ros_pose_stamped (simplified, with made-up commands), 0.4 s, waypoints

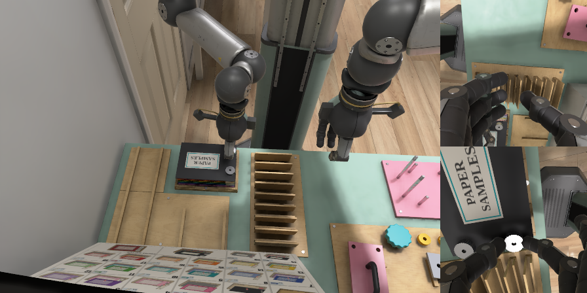R 307 -114 65, 1 0 -100, -100 -9 -1, 18, tips 0 -19 144, 23 78 145, 0 18 146, -23 87 141. L 354 119 216, 1 0 -100, 98 20 1, 15, tips 0 17 145, 23 -16 147, 0 -15 147, -23 -16 147. Base. Camera 793 0 783, -55 -17 -82, -26 96 -2
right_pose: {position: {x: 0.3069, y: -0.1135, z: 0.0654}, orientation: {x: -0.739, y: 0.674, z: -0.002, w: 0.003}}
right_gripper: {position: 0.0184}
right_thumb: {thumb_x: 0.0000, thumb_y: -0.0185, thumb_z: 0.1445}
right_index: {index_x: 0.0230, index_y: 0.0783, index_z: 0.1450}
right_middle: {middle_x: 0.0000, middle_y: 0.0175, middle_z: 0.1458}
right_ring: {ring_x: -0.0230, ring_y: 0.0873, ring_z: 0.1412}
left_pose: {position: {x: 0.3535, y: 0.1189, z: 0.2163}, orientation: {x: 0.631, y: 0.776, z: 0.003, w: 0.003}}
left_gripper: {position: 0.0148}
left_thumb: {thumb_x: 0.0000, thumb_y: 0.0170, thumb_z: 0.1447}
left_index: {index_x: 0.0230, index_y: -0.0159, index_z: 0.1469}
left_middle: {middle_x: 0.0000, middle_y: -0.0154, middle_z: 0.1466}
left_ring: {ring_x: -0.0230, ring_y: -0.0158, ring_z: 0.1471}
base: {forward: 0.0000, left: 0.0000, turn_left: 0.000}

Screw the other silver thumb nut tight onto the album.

right_pose: {position: {x: 0.3065, y: -0.1141, z: 0.0657}, orientation: {x: -0.759, y: 0.651, z: -0.001, w: 0.002}}
right_gripper: {position: 0.0028}
right_thumb: {thumb_x: 0.0000, thumb_y: -0.0021, thumb_z: 0.1377}
right_index: {index_x: 0.0230, index_y: 0.0787, index_z: 0.1447}
right_middle: {middle_x: 0.0000, middle_y: -0.0060, middle_z: 0.1354}
right_ring: {ring_x: -0.0230, ring_y: 0.0899, ring_z: 0.1398}
left_pose: {position: {x: 0.3533, y: 0.1186, z: 0.2167}, orientation: {x: 0.631, y: 0.776, z: 0.004, w: 0.003}}
left_gripper: {position: 0.0147}
left_thumb: {thumb_x: 0.0000, thumb_y: 0.0169, thumb_z: 0.1447}
left_middle: {middle_x: 0.0000, middle_y: -0.0159, middle_z: 0.1465}
left_ring: {ring_x: -0.0230, ring_y: -0.0159, ring_z: 0.1470}
base: {forward: -0.0001, left: 0.0000, turn_left: 0.000}
